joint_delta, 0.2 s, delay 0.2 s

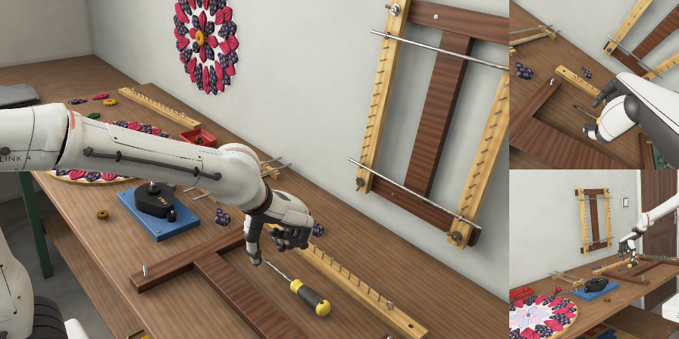R joints 10 -12 127 8 35 -30, 541 -28 885, 0 6 -100, 100 -1 0, 29, tips 21 31 177, 22 102 178, 9 61 105, -14 57 93, -30 55 84. Torso joints 335. Base. Camera 7 -564 1524, 57 65 -50, 77 -64 5

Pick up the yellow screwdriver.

R564541468545502402499t500500500i500500500m499500500r500500500l500501499
